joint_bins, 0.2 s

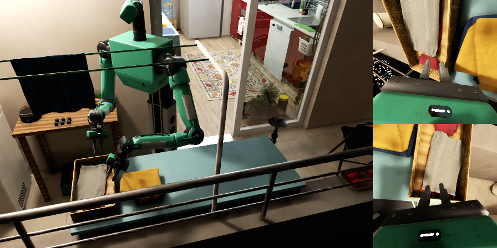R joints 5 7 -35 114 7 -82 -28, 491 -11 936, 44 30 -85, 85 -45 28, 24. L joints 19 32 -37 105 28 -67 -104, 593 186 921, 50 -22 -84, -45 76 -47, 23. Torso joints 815. Base. Camera 1275 1076 2013, -69 -43 -58, -53 85 1

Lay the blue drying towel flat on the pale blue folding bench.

124 134 128 128 126 150 124 55 119 129 129 137 118 151 128 52 128 128 128 128
